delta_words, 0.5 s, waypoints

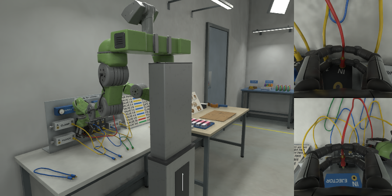R -301 312 1494, -1 100 1, -66 1 -75, 0, tips 18 -8 132, 18 6 131, -18 10 130, -18 -12 130. L -456 502 1397, 6 99 16, -64 16 -75, 1, tips 18 9 129, 18 -8 130, -18 -12 130, -18 12 130. Base. Camera 578, 0 16 99, 100 2 0

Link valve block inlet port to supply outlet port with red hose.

R left 1 down 1 away 1 tipaway 0t500523480i500469471m500471476r500530477 L right 8 up 24 near 5 tipnear 2 tipleft 2 open 15t500508502i500492500m500496502r500505501 B500500500
